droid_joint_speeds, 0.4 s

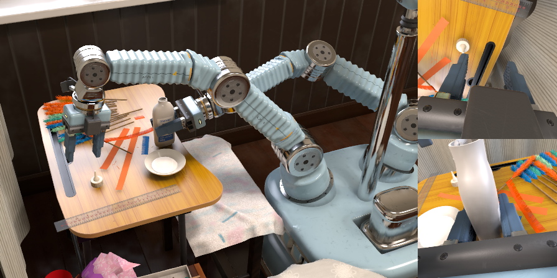R joints -45 79 58 73 46 -18 75, 214 560 63, 0 98 -21, 100 0 0, 34. L joints 86 14 -2 45 0 89 101, 81 781 135, 1 21 -98, -16 97 20, 55. Torso joints 178. Camera -909 877 894, 74 -31 -60, -38 -93 1

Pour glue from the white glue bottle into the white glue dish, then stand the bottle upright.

[0.00, 0.00, 0.00, 0.00, 0.00, 0.00, 0.00, 0.36, 0.00, 0.00, 0.00, 0.00, 0.00, 0.00, 0.00, 0.41, 0.000]
